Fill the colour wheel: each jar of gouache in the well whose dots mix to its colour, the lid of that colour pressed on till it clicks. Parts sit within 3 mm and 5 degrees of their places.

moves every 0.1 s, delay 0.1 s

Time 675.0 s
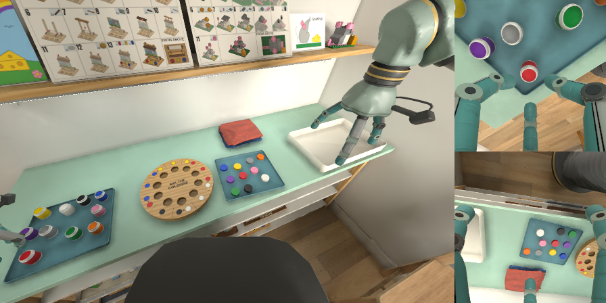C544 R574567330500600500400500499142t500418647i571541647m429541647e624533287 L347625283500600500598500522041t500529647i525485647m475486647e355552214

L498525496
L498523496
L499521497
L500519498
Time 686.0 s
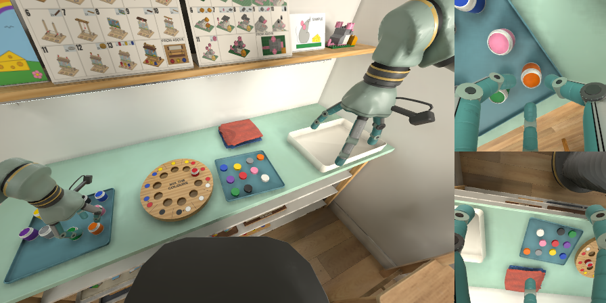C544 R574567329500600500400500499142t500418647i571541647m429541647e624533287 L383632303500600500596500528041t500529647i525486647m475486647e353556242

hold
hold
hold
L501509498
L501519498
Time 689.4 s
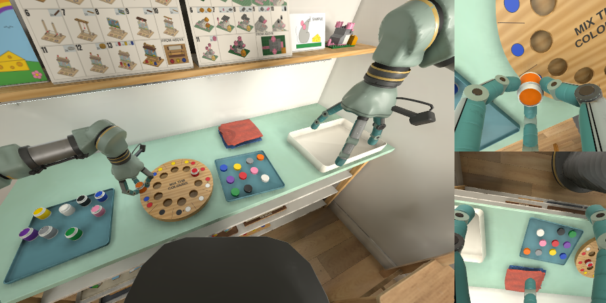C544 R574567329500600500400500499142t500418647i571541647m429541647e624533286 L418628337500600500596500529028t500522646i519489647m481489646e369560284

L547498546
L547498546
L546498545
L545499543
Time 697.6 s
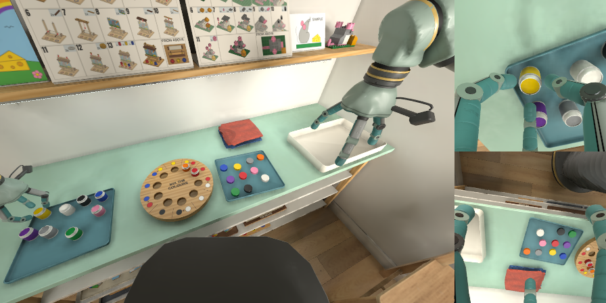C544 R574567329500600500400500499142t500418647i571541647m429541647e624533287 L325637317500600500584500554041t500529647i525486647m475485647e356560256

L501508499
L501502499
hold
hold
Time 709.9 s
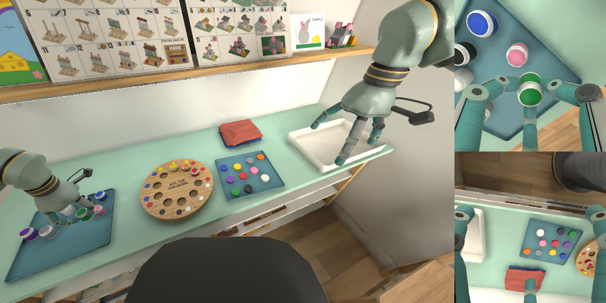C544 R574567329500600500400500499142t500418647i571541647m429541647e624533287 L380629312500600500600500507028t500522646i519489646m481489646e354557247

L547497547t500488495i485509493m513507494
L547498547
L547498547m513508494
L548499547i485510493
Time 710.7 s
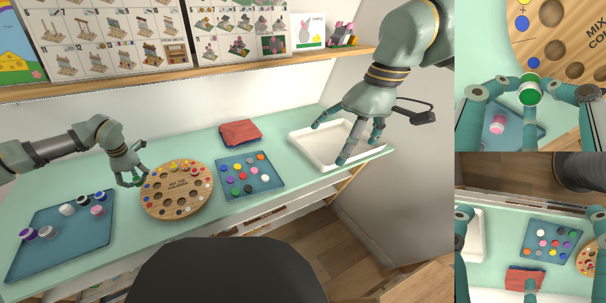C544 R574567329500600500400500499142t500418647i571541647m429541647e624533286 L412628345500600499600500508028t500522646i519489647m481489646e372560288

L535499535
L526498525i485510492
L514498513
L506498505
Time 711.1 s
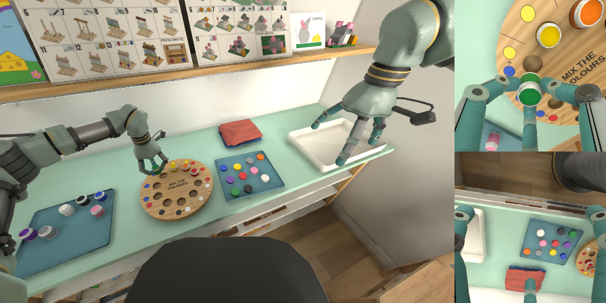C544 R574567329500600500400500499142t500418647i571541647m429541647e624533286 L425628358500600499600500508028t500522646i519489647m481489646e384561301

hold
hold
hold
L499510499
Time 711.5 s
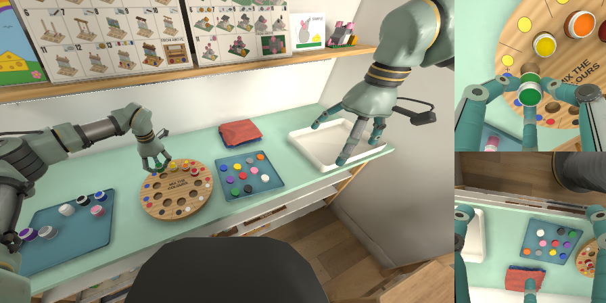C544 R574567329500600500400500499142t500418647i571541647m429541647e624533286 L427627360500600500600500508028t500522646i519489647m481489646e386561303

L499520499
L499526499
L499523499
L500518499
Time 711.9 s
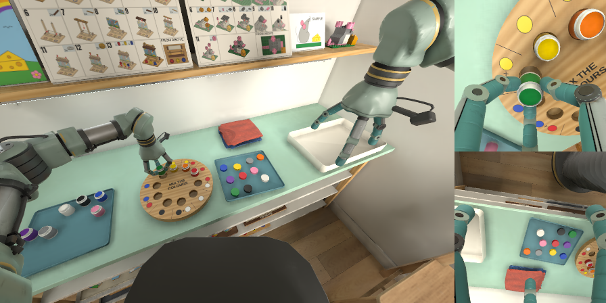C544 R574567329500600500400500499142t500418647i571541647m429541647e624533286 L426633360500600500600500508028t500522646i519489647m481489646e386564303

L500514498
L500510499
L500507499t500490496i488508494m510506495
L500504499t500497499i496503499m504502499
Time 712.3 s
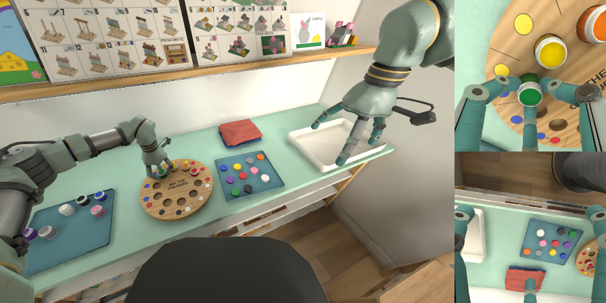C544 R574567329500600500400500499142t500418647i571541647m429541647e624533286 L426639360500600500600500508028t500522646i519489647m481489646e387567302

Lt500501500i501500500m499500500
Lt500502500i502499500m498499500
Lt500503500i503499500m497498500
Lt500504500i503498500m497498500
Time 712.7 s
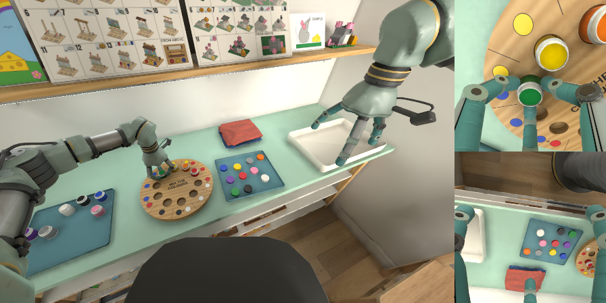C544 R574567329500600500400500499142t500418647i571541647m429541647e624533286 L426640360500600500600500508031t500524647i521488647m479488646e387568303

Lt500508500i507496500m494496500
Lt500506500i508495500m495497500
Li508495500
Li504498500
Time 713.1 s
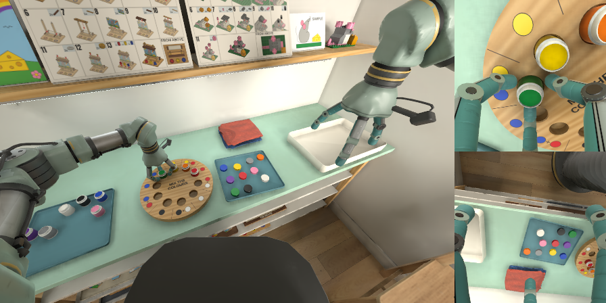C544 R574567329500600500400500499142t500418647i571541647m429541647e624533286 L426640360500600500600500508044t500531647i526485647m474485646e387568303

L499496499i500500499
L500482499i498501500
L498468498
L490469494
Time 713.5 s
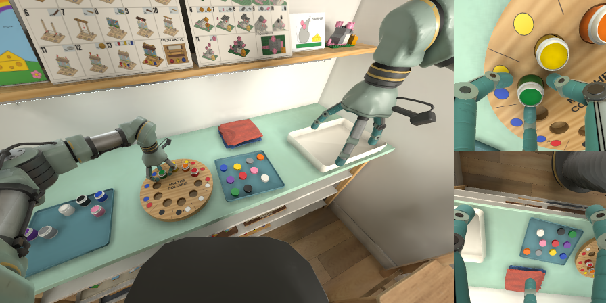C544 R574567329500600500400500499142t500418647i571541647m429541647e624533286 L426639360500600500600500508048t500532647i529483646m473484646e387567302

L479482489
L464495482
L453499477t500497500i497502500m502501500
L445499474t500495499i494503499m505503499
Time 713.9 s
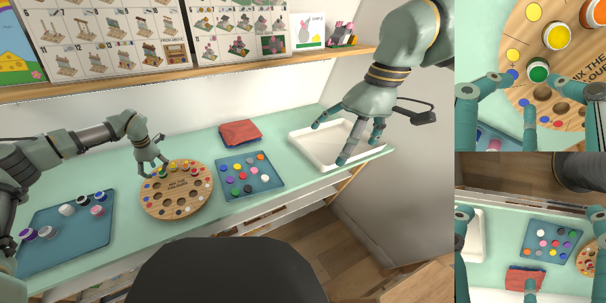C544 R574567329500600500400500499142t500418647i571541647m429541647e624533286 L420632357500600500600500507047t500532647i528484647m473484646e381562299

L444499472t500498500i498501500m502501500
L444499473t500494498i493504497m506504498
L445499473t500501500i501500500m499500500
L445499473
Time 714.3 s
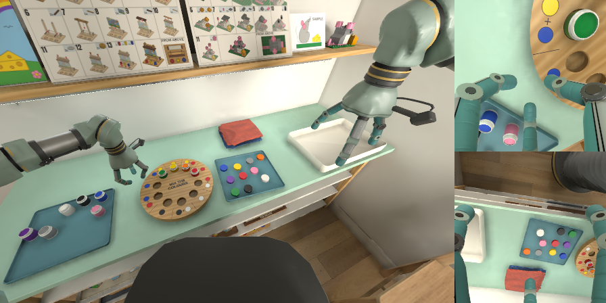C544 R574567329500600500400500499142t500418647i571541647m429541647e624533286 L402632349500600500600500507039t500528646i524486646m476486646e370561286

L445499473t500503501m497498501
L447499474i502499501
L451498476
L461498481
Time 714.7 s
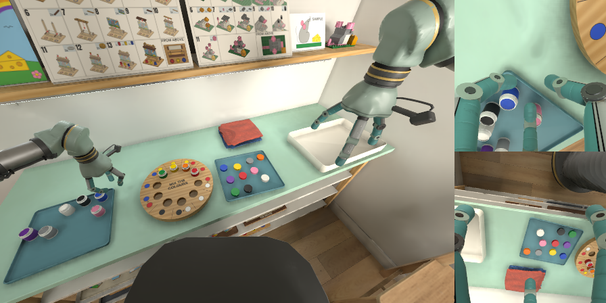C544 R574567329500600500400500499142t500418647i571541647m429541647e624533286 L382632340500600500600500508041t500529646i525486646m475486646e362560273

L471498486
L485499492
L494499496
hold
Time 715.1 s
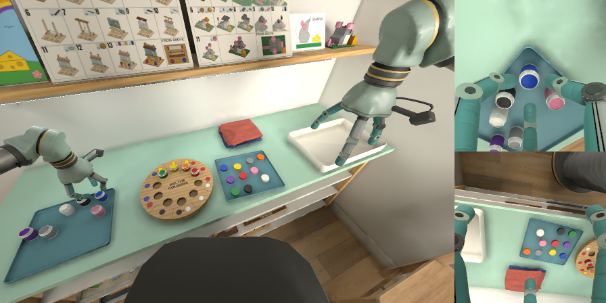C544 R574567329500600500400500499142t500418647i571541647m429541647e624533287 L371632335500600500600500508042t500529646i525486647m475485646e359559266

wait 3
L501498499
L502497499
hold
hold
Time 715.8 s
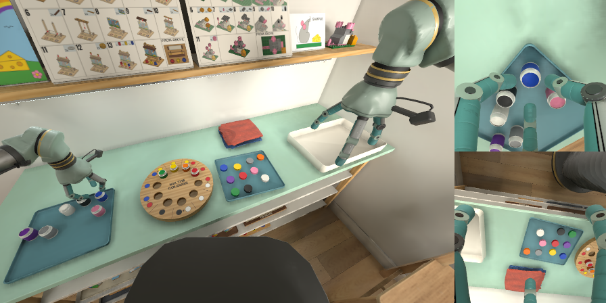C544 R574567329500600500400500499142t500418647i571541647m429541647e624533287 L371632334500600500600500508042t500529646i525486647m475485646e359559266

hold
L500510499
L500520499
L500527499
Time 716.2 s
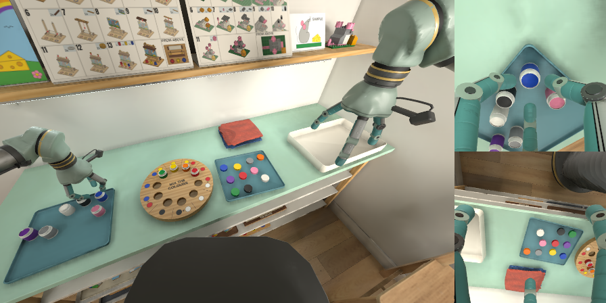C544 R574567329500600500400500499142t500418647i571541647m429541647e624533287 L371633334500600500600500508042t500529646i525486647m475485646e359559266

L501523499
L501515499
L501508499
hold
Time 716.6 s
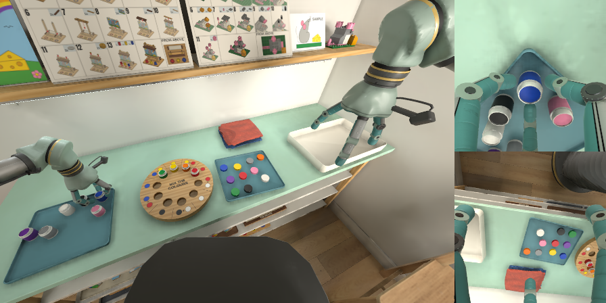C544 R574567329500600500400500499142t500418647i571541647m429541647e624533286 L371641334500600500600500508042t500529646i525486647m475485646e360562267

hold
hold
Lt500492500i495502500m506504500
L500499499t500490500m509505500
Lt500495500i495502500
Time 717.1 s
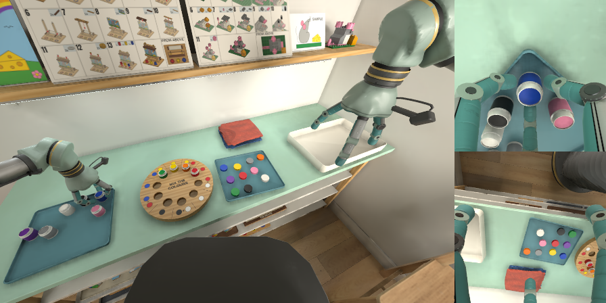C544 R574567329500600500400500499142t500418647i571541647m429541647e624533286 L371642334500600500600500508036t500526647i523486647m477487646e360563267

Lt500498500i496503500m504502500
Lt500496498i495503498m504502498
Lt500489496i488507494m511507494
L501499499t500485493i482510490m517510490
Lt500488495i486508493m514508493
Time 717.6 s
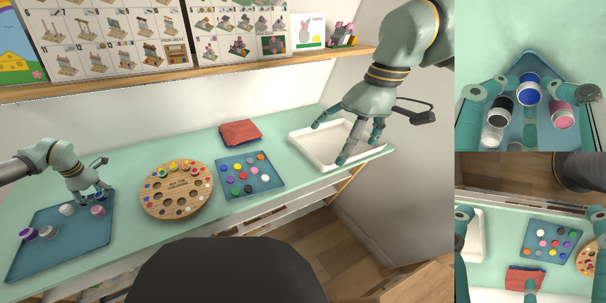C544 R574567329500600500400500499142t500418647i571541647m429541647e624533287 L371642334500600500600500508029t500522646i521488647m481489646e360563267

L502492499
L504482500500499500500
L514471502500496500500
L527465506500493500500
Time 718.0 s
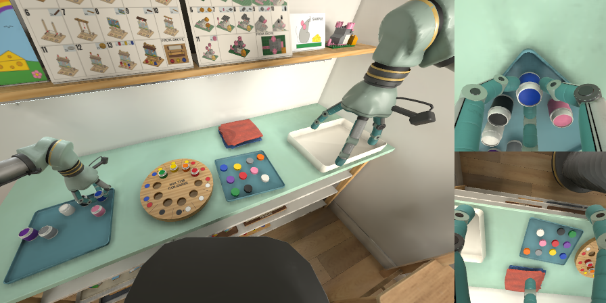C544 R574567329500600500400500499142t500418647i571541647m429541647e624533286 L371640334500600500600500508028t500521646i520488646m481489646e360562267

L542467509500489500500
L552474512500487500500
L557484513500485500500
L559491514500485500500
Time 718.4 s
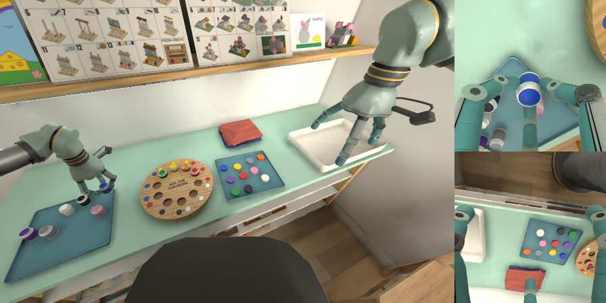C544 R574567329500600500400500499142t500418647i571541647m429541647e624533287 L383630337500600500598500519028t500521646i520488646m481489646e361559271

L560495513500484500500m513509494
L560497513500484500500
L559498512500484500500
L556499512500485500500
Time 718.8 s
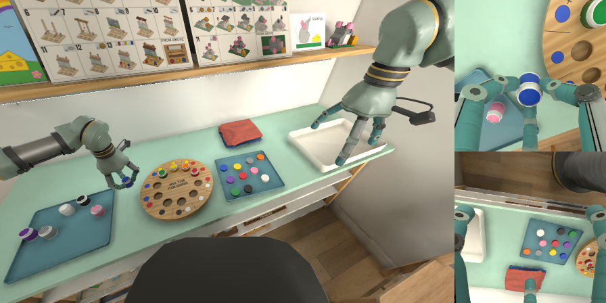C544 R574567329500600500400500499142t500418647i571541647m429541647e624533286 L403628342500600500593500537028t500521646i520488646m481489646e367561282

L548499511500488500500
L538499508500490499500
L524498505
hold
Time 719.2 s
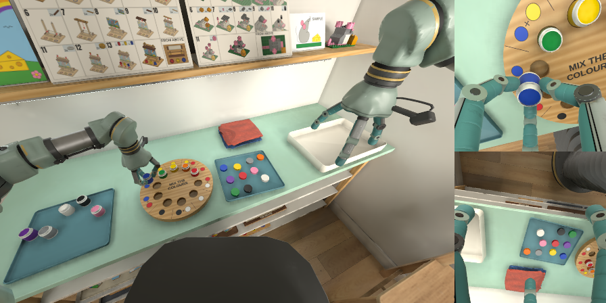C544 R574567329500600500400500499142t500418647i571541647m429541647e624533286 L421628346500600500586501551028t500521646i520488646m481489646e375563292

L503498500501499500500
L500499499
hold
hold
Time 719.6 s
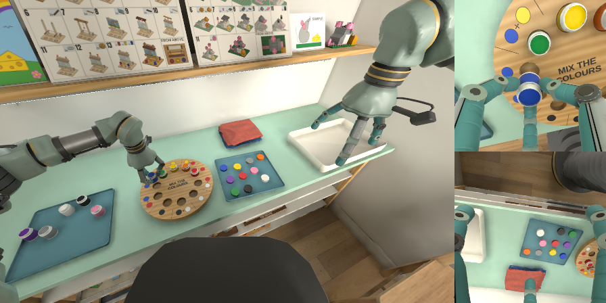C544 R574567329500600500400500499142t500418647i571541647m429541647e624533286 L424627347500600500584500554028t500521646i520488646m481489646e377563294

L500510499
L500520499
L500526498
L500523499500500500500
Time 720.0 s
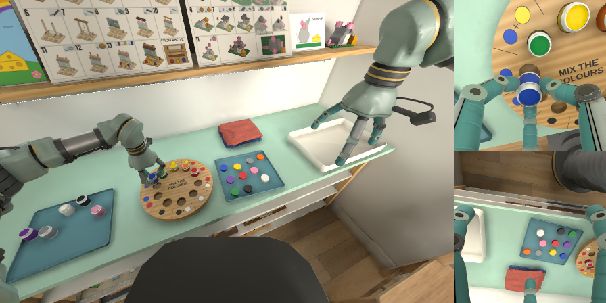C544 R574567329500600500400500499142t500418647i571541647m429541647e624533286 L424631347500600500584500554028t500521646i520488646m481489646e377565294

L500517499
L500514499
L500510499
L500508499t500492497i491506496m510507495
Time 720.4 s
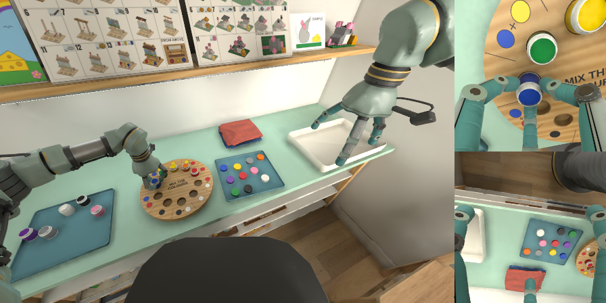C544 R574567329500600500400500499142t500418647i571541647m429541647e624533286 L424638347500600500584500554028t500521646i520488646m481489646e378569294

Lt500497499i497502499m504502499
Lt500501500i501500500m499500500
Lt500502500i502499500m498499500
Lt500503500i502499500m497499500
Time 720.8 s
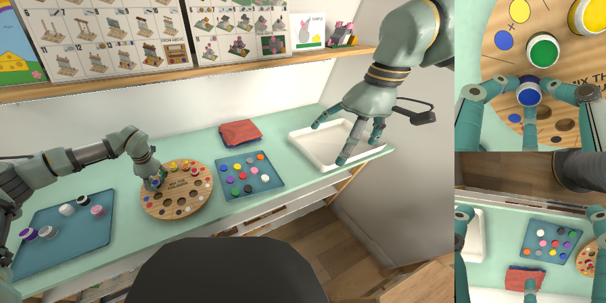C544 R574567329500600500400500499142t500418647i571541647m429541647e624533286 L424640347500600500584500554030t500522646i521488646m480489647e378570294

Lt500504500i503498500m496498500
Lt500508500i506496500m494496500
Li505497500
hold
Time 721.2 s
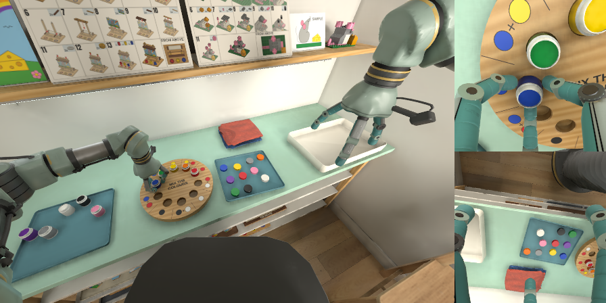C544 R574567329500600500400500499142t500418647i571541647m429541647e624533286 L424640347500600500584500553039t500527647i524486646m476487646e378570294

Lm498499500
L500496499
L500482499
L498468498
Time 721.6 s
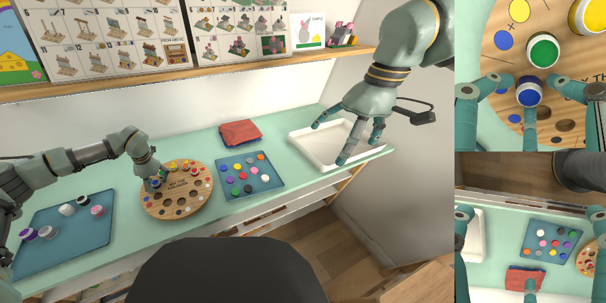C544 R574567329500600500400500499142t500418647i571541647m429541647e624533286 L424640347500600500584500554047t500532646i528484647m473484647e378570294

L488469493
L475482486
L459495477
L448499472t500497500i498502500m502501500
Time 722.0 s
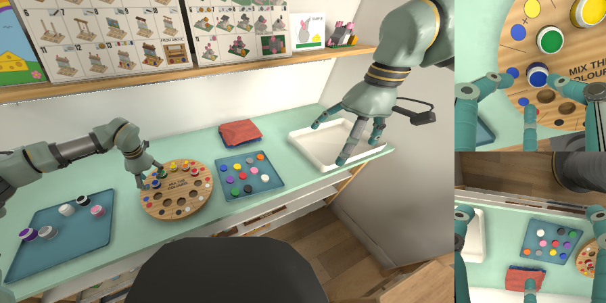C544 R574567329500600500400500499142t500418647i571541647m429541647e624533286 L419632344500600500584500554047t500532646i528484647m473484647e375565291

L441500468t500496499i495504498m505503498
L439499468t500498500i498502500m502501500
L439499468t500495499i493504498m507504498
L440498468t500501501i501499501m499499501
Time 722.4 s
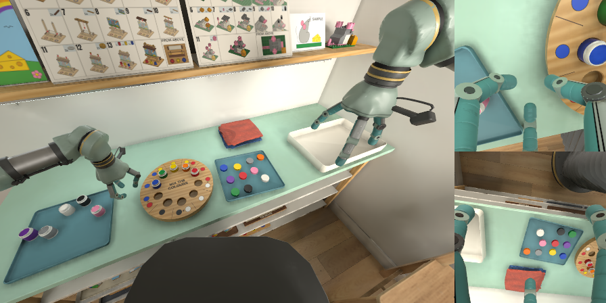C544 R574567329500600500400500499142t500418647i571541647m429541647e624533286 L399632334500600500584500554040t500529646i524486646m476486646e364563276

L440499467t500501501m499499501
L440499467
L440499468
L440498468
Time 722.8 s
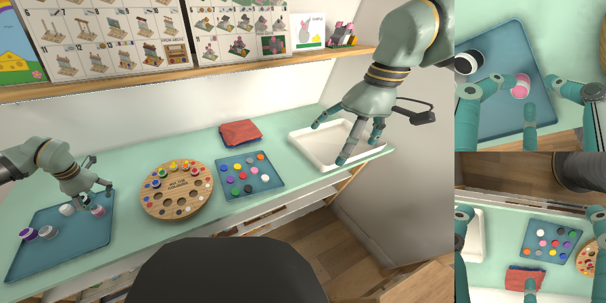C544 R574567329500600500400500499142t500418647i571541647m429541647e624533287 L378632323500600500584500553041t500529647i525486646m475485647e357560259

L440498468
L440498468
L440498468
L441498468
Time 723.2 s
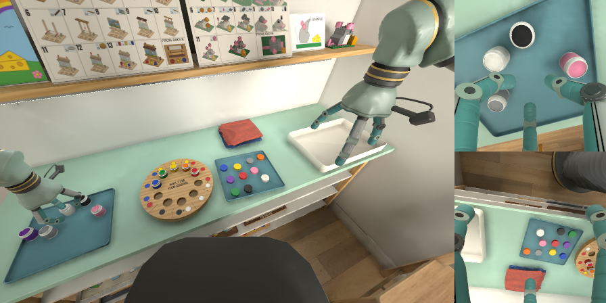C544 R574567329500600500400500499142t500418647i571541647m429541647e624533287 L357632313500600500584500554042t500529647i525486646m475485647e354557245

L442498469
L445499470
L455498476
L467499481
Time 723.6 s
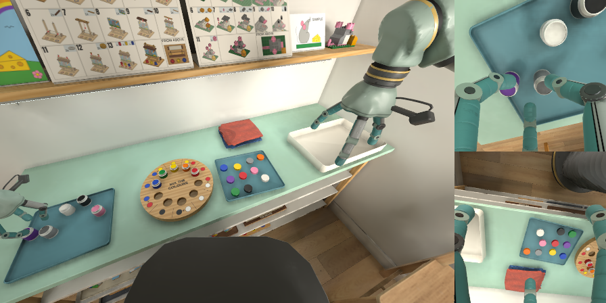C544 R574567329500600500400500499142t500418647i571541647m429541647e624533287 L337632302501600500584499554042t500529647i525485646m475485647e353555236

L482498489
hold
hold
hold
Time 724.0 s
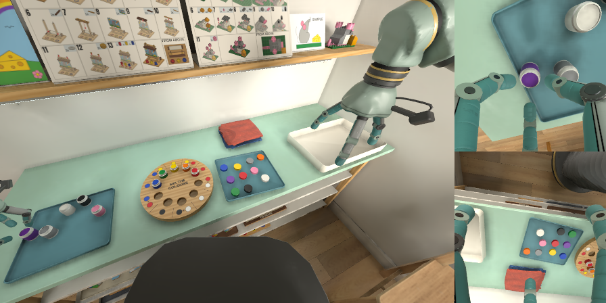C544 R574567329500600500400500499142t500418647i571541647m429541647e624533287 L330632299500600500585500553042t500529647i525485646m475485647e353554234

L501509500
L501520500
L501526499
L501522499
L501514499
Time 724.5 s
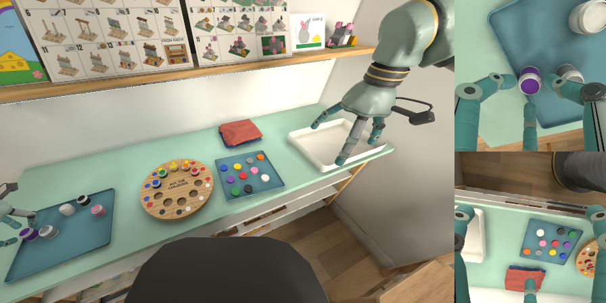C544 R574567329500600500400500499142t500418647i571541647m429541647e624533287 L330637299500600500585500553042t500529647i525485646m475485647e353555236

L501508499
L501503499
hold
hold
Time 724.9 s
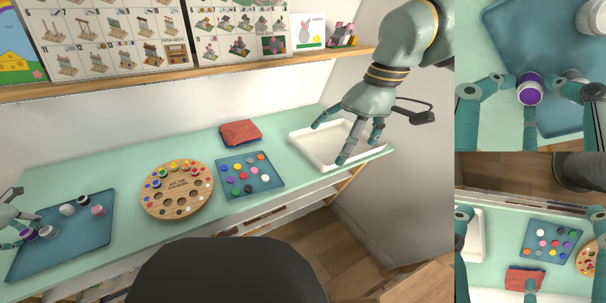C544 R574567329500600500400500499142t500418647i571541647m429541647e624533287 L330642299500600500584500554042t500529647i525485646m475485647e353556237

Lt500495500i497502500m504503500
Lt500494500i491505500
Lt500494500i494503500m504503500
Lt500494500i496503500m505503500
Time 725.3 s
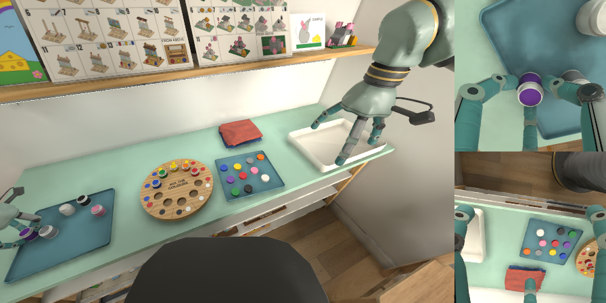C544 R574567329500600500400500499142t500418647i571541647m429541647e624533287 L330642299500600500584500554033t500525647i521488647m478488647e353556237

Lt500499500i500500499m502501500
Lt500493497i492505496m508504496
Lt500489495i485509493m514508493
Lt500487494i484510492m515509492
